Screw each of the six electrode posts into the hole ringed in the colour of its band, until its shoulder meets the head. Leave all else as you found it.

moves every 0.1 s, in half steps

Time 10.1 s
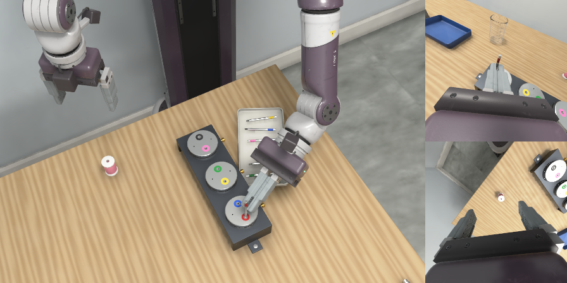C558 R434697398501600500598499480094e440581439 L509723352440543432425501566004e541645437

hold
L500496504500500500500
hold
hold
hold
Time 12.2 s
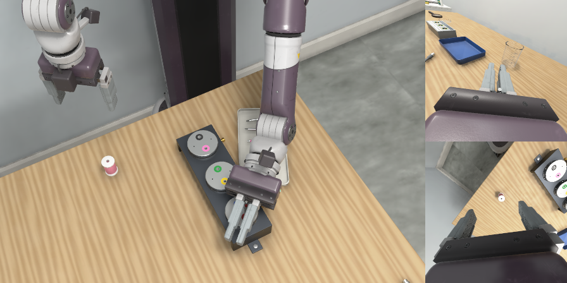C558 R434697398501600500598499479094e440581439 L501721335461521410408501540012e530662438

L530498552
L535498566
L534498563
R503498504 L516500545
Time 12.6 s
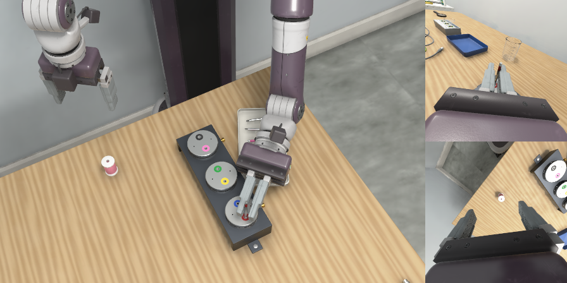C558 R434697398501600500598499480094e440581439 L507721348462521410408501539012e533655443

R501498503 L490500522
L478500490
L476498457
L473498440
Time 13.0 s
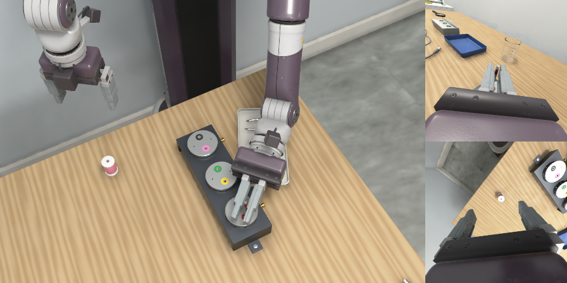C558 R434697398501600500598499480094e440581438 L504721343462521410408501539013e531656442

L469496436
R499498502 L481496456
L504496482
R501498503 L522496519
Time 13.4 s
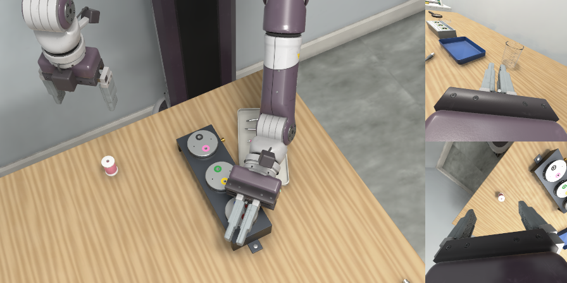C558 R434697398501600500598499479094e440581439 L501721336461521410408501540012e530662438

L530498552
L533496565
R503496504 L534498563
L516498545
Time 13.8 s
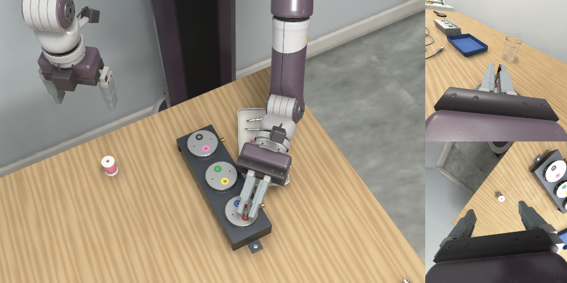C558 R434697398501600500598499480094e440581439 L507721348462521410408501539012e533655443

L490498522
L478500490
R501500503 L476498457
L473498440
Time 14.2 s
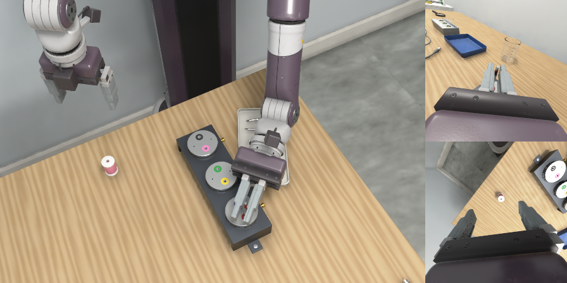C558 R434697399501600500598499480094e440581439 L504721343462521410408501539013e531656442

L469496436
L483496456
R499498502 L504496482
L520496518
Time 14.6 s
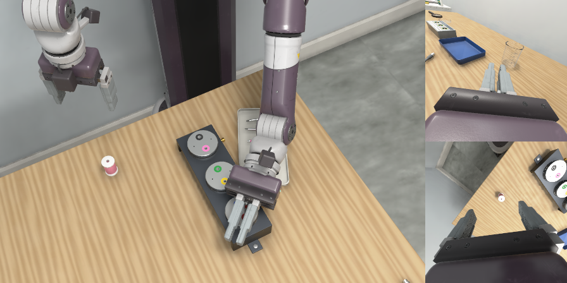C558 R434697398501600500598499479094e440581439 L501721336461521410408501540012e530662438

L530498552
L535498566
R503496504 L532498562
L515498543
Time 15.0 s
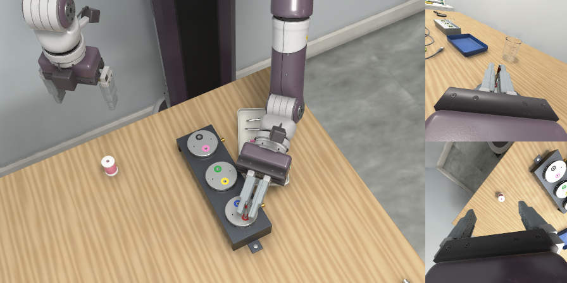C558 R434696399501600500598499480094e440581439 L507721348462521410408501539012e533655443

L490498522
L478500490
R499500502 L476498457
L473498440
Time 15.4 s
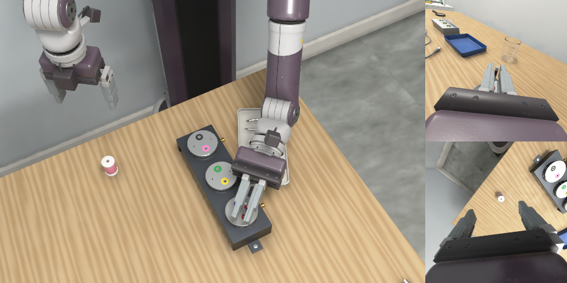C558 R434697399501600500598499480094e440581439 L504721344462521410408501539013e531656442

L468496433
L482496454
R499498502 L502496481
L521496517
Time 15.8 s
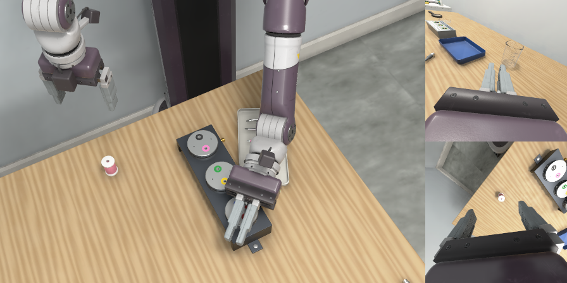C558 R434697398501600500598499479094e440581439 L501721335461521410408501540012e530662438

L530498552
R503498504 L534496563
L533498560
L519500540
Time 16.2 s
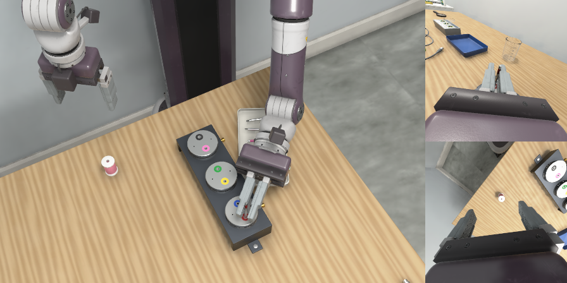C558 R434697398501600500598499480094e440581439 L507721348462521410408501539012e533655442

L502500519500500500488
L495498506
hold
hold
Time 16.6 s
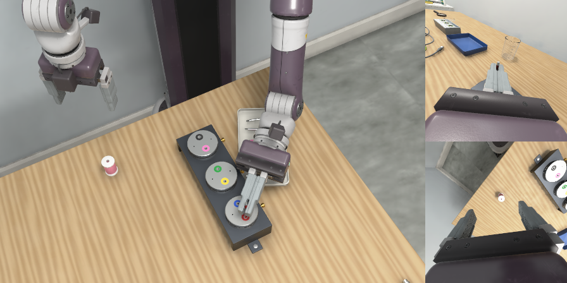C558 R434697398501600500598499480094e440581438 L507721349462521410408501539003e532654443

R503496504 L501498503499502502500
L499496502499512502500
L496496503500524500500
L495496502500530500500
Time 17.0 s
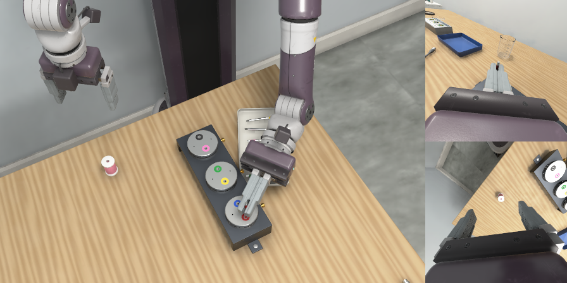C558 R434696398501600500598499480094e440581439 L506721349450521416414500551004e535655442

L496496503498530499500
L496496503497530501500
L496496503499530502512
L496496503500520500500
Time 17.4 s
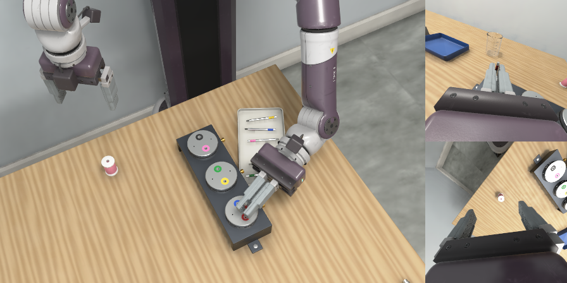C558 R434697398501600500598499479094e440581439 L506721349432521430428500569016e542658438

hold
hold
R501498503
L503498504
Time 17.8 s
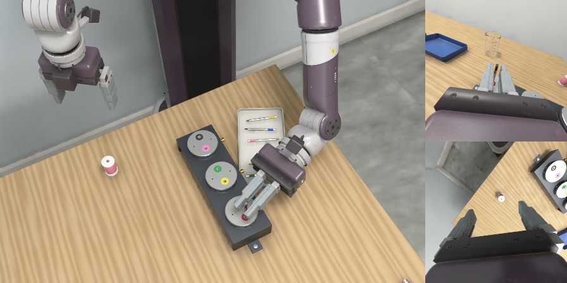C558 R434697398501600500598499480094e440581439 L506721349432521430428500570016e542659437

L501498503
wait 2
L501498503
hold
L507496508
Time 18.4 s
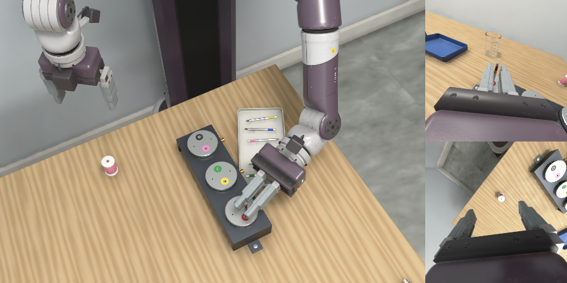C558 R434697398501600500598499480094e440581439 L506721350432521430428500570016e542659437

L524490525
L534484532504488502500
L534482521518462504500
R501498503 L532482511530436508500
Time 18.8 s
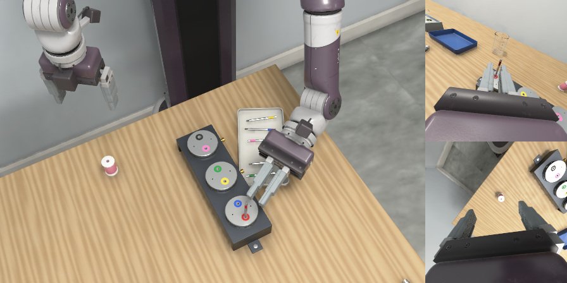C558 R434697398501600500598499479094e440581439 L513718354446526420416493554016e543650441

L531486508538418514500
L530494517546414524500
L526504534553428537500
L521510554559440548500
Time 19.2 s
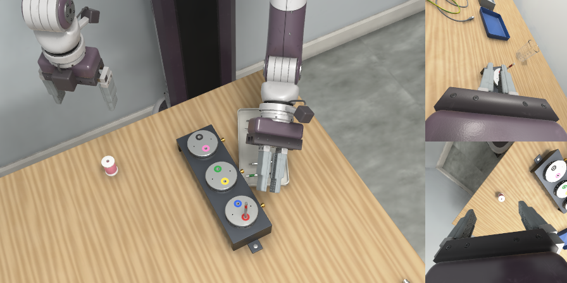C558 R434697398501600500598499480094e440581438 L519717359486551415407463493016e532633448

L516516578565442554500
L511518603572440554500
L508520617573436546500
L505520618569438536500
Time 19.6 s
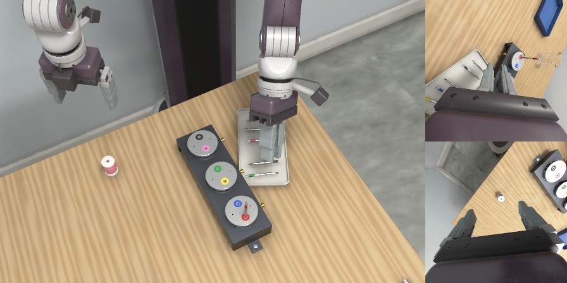C558 R434697398501600500598499480094e440581438 L521722382494584447442453433016e530618452

L501518600559446526500e496460494
L504514584549454514500
L507514579542458509500
L503516581541458506500
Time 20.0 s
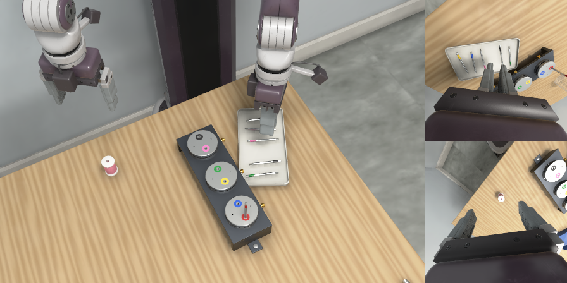C558 R434697398501600500598499480094e440581438 L522725398496596473472473408016e530612451

L501520580543458503500
L499532562535470515500
L492540531523488535500
L488544512516500554500
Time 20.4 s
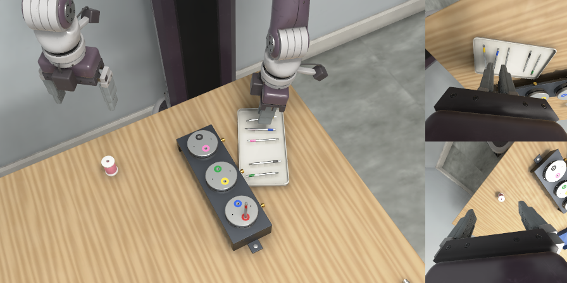C558 R434697398501600500598499480094e440581438 L521732411486599497494496400016e532616448

L485542504511504570500
L487528500505502560500
L492510498501500531500
hold
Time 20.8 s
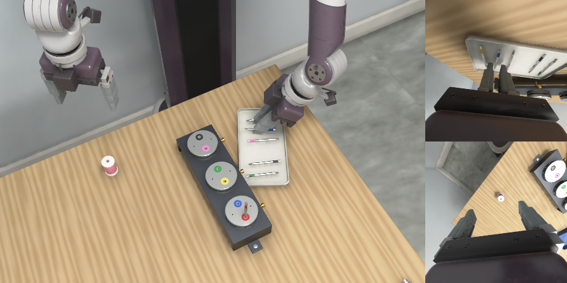C558 R434697398501600500598499480094e440581438 L518739411450587504492500400016e543631446

hold
hold
hold
hold
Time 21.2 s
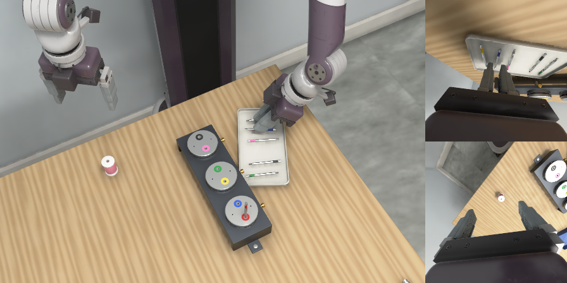C558 R434697398501600500598499480094e440581438 L518739411450586503493500400016e544631446

hold
L501498503
L500500504
hold
hold
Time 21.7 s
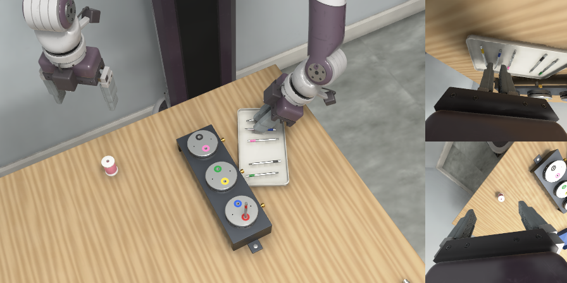C558 R434697398501600500598499480094e440581438 L518739411450586503493500400016e544631446

hold
L501506503
L500514504
L501514503
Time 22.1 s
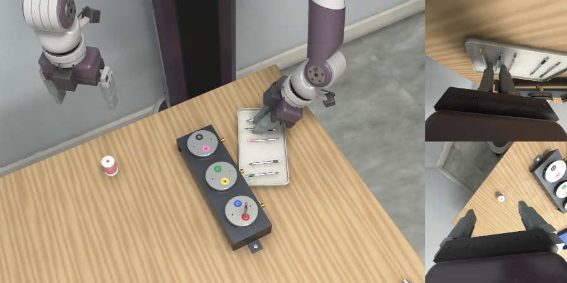C558 R434697398501600500598499480094e440581438 L518741411450586504492500400016e544632446

L502508501
L501506503
L499504502
hold
hold
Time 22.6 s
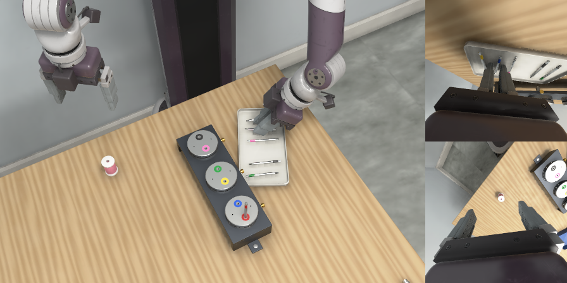C558 R434697398501600500598499480094e440581438 L518742411450586503493500400015e544634446

hold
L499498502501500498484
hold
L501498503
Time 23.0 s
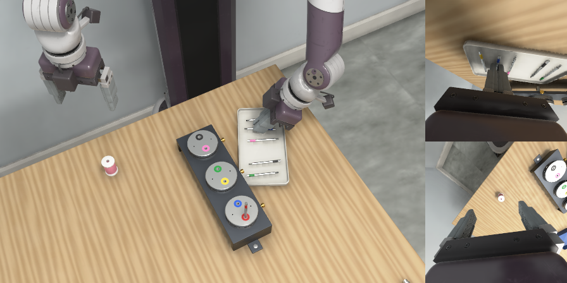C558 R434697398501600500598499480094e440581438 L518742411451587504493500400004e543634445

hold
hold
hold
L502484501499500493500
L504470500496500480500
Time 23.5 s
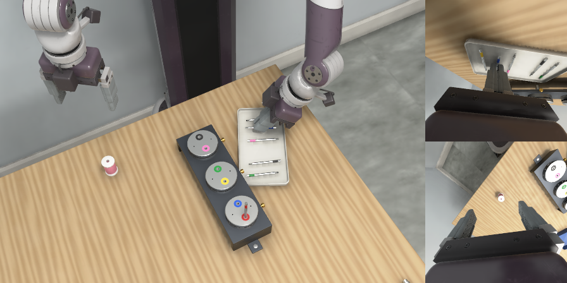C558 R434697398501600500598499480094e440581438 L518741411452588503493500400004e543632446

L512468503493500454500
L519468502490498433500
L513462495488500441500
L505458485483506461500
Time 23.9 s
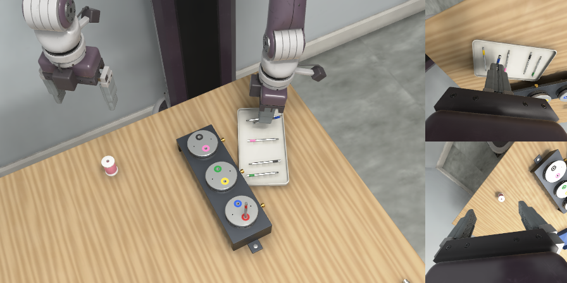C558 R434697398501600500598499480094e440581438 L521732410493600495492494401004e531616447

L498460462467524480500
L489458439452546493500
L485460426440560491500
Re499500502 L483462416432566485500e500502513
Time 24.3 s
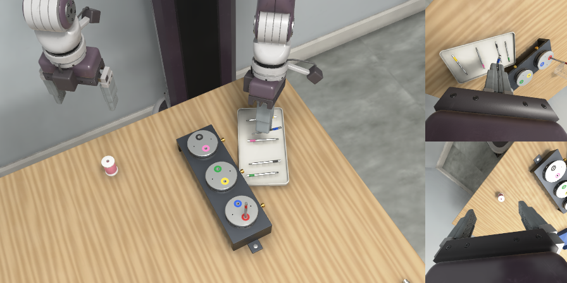C558 R434697398501600500598499480094e440581438 L519724396493591460456461419004e528611452

L480462413427566476500
L481462415427564467500
L481464415429558459500
L481468420431552454500
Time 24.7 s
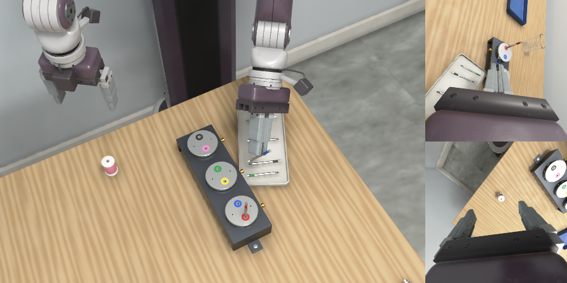C558 R434697398501600500598499480094e440581438 L514716377485562423417450476004e528617451

L481476433445546449500
L482484445460540450500
L481498457477540456500
L480510468489542464500
